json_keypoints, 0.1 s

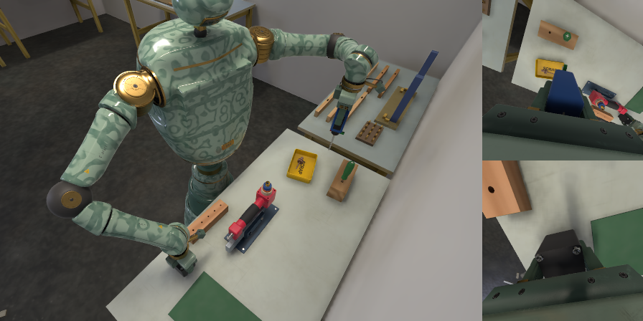R 319 -355 38, -1 -1 -100, 99 16 -1, 58. L 394 314 392, 2 0 -100, 39 -92 0, 42. Base. Camera 681 -433 968, -48 45 -75, 67 74 2
{"right": {"points": [320.2, -353.6, 157.6, 281.1, -361.4, 37.9, 357.7, -348.8, 37.2]}, "left": {"points": [391.3, 313.4, 512.3, 405.4, 285.3, 392.5, 381.6, 342.3, 392.2]}, "base": [0.0, 0.0, 0.000]}

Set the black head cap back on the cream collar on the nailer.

{"right": {"points": [319.5, -347.5, 201.2, 285.4, -354.6, 81.5, 352.1, -343.6, 80.9]}, "left": {"points": [390.6, 313.5, 513.5, 402.9, 290.2, 393.6, 383.1, 337.7, 393.4]}, "base": [0.2, -0.2, 0.000]}
